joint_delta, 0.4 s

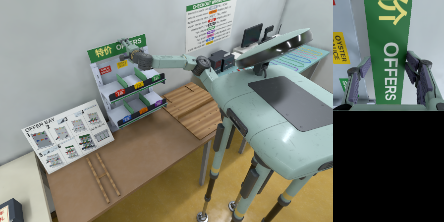R joints -7 113 -71 91 -153 85 -16, 718 493 543, 94 35 -1, 1 -1 100, 74. Torso joints 614. Base. Camera -388 523 983, 73 -17 -66, -27 -96 -5

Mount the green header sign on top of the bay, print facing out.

R504492493513493502510490 B500500500
